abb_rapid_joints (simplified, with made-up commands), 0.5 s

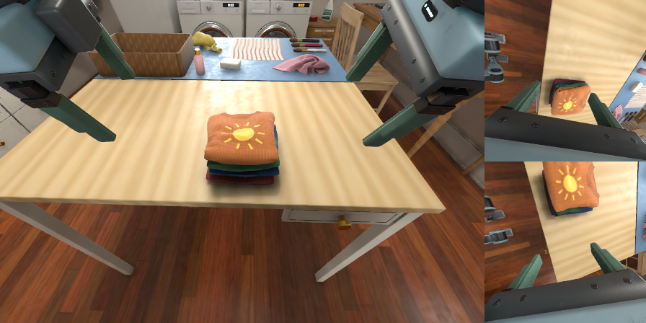R joints 154 43 -81 117 104 -95 -15, 459 -155 1034, 33 9 -94, 94 1 33, 94. L joints 148 46 -75 117 -77 99 -16, 462 174 1034, 32 -10 -94, 95 0 32, 93. Torso joints 272. Base. Camera 233 1 1171, 67 1 -75, 2 -100 0
T_ROB_R: MoveAbsJ [153.7,43.3,-80.8,117.5,104.3,-95.4,-14.6], v10, fine, tool0;
T_ROB_R: g_MoveTo 93.8;
T_ROB_L: MoveAbsJ [148.2,45.6,-74.7,117.2,-77.0,99.4,-16.3], v10, fine, tool0;
T_ROB_L: g_MoveTo 92.8;
Set_torso [272.4];
Set_base [0.0,0.0,0.0];

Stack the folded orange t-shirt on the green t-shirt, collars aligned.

T_ROB_R: MoveAbsJ [157.0,45.2,-81.5,112.2,109.1,-104.1,-20.2], v150, fine, tool0;
T_ROB_R: g_MoveTo 109.8;
T_ROB_L: MoveAbsJ [151.0,47.3,-74.6,112.2,-73.6,108.4,-21.4], v150, fine, tool0;
T_ROB_L: g_MoveTo 109.9;
Set_base [0.0,0.1,0.0];
